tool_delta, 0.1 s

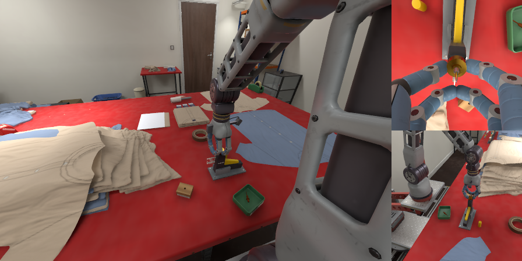R 90 380 420, 1 100 0, 38 -1 -93, 18, tips 18 -17 146, 18 17 146, -18 4 142, -18 -6 142. Base. Camera 527, 0 55 83, 100 0 0

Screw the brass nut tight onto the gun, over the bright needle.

R499500500500500501485t500524488i500464481m500478487r500522487 B500500500
